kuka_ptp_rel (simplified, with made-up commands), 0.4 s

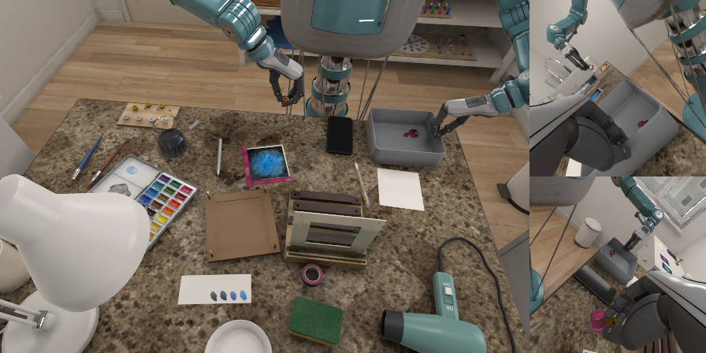R joints 67 54 -80 114 90 -53 -36, 385 -136 148, 0 0 -100, 3 100 0, 8, tips 15 35 125, 25 56 126, 6 59 126. L joints 3 46 -7 99 92 -79 -81, 345 286 60, 0 -18 -98, -6 98 -18, 0, tips 15 -39 124, 21 -51 126, 3 -52 125. Torso joints 333. Base. Camera 1035 -75 672, -59 -11 -80, -17 98 0

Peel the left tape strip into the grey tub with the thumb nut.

R: PTP_REL {A1 0.48, A2 -10.03, A3 -2.34, A4 1.22, A5 -9.21, A6 -0.30, A7 11.82}
R: GRIP(0.0)
